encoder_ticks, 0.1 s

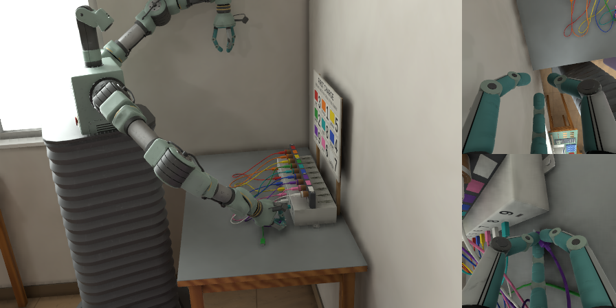R joints 37 68 -78 83 -24 0 -83, 526 -444 21, 73 25 -64, -60 -21 -77, 4, tips 0 -8 145, 11 3 146, -9 4 146. L joints 129 10 -132 43 -84 123 -111, 600 176 528, 0 0 -100, 0 -100 0, 30, tips 0 23 147, 20 -11 147, -20 -11 147. Torso joints 442. Camera -118 -1737 902, 32 86 -39, 93 -37 -7
2465,2818,1160,2988,1770,2051,1106,4,0,-8,145,11,3,146,-9,4,146,3516,2166,548,2537,1092,3444,789,30,0,23,147,20,-11,147,-20,-11,147,442

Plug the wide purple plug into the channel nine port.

2458,2853,1132,3082,1865,1864,1193,0,0,-3,143,0,0,140,0,1,141,3516,2167,548,2538,1092,3444,790,31,0,23,147,20,-12,147,-20,-12,147,442
